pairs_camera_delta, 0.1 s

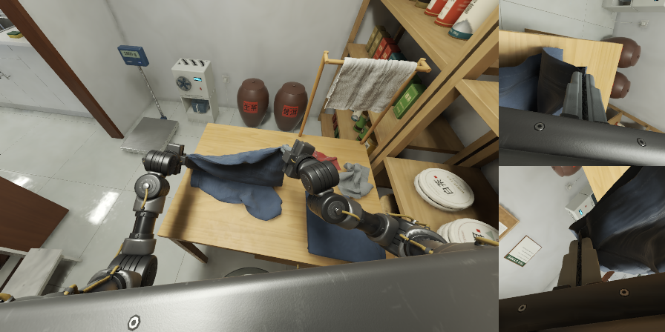R 127 -61 648, -24 -43 87, -33 88 35, 2. L -283 -43 776, -4 -16 99, 20 -97 -15, 3. Base. Head -6 54. Camera 1559, 0 -58 -81

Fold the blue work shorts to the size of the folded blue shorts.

R: position x=+0 y=+7 z=+8 rotation rx=-1.0 ry=+0.1 rz=-0.7 grip=-2 | L: position x=+0 y=+5 z=+8 rotation rx=+0.3 ry=+0.2 rz=+0.2 grip=-3 | base forward=+0 left=+0 turn_left=+0.0
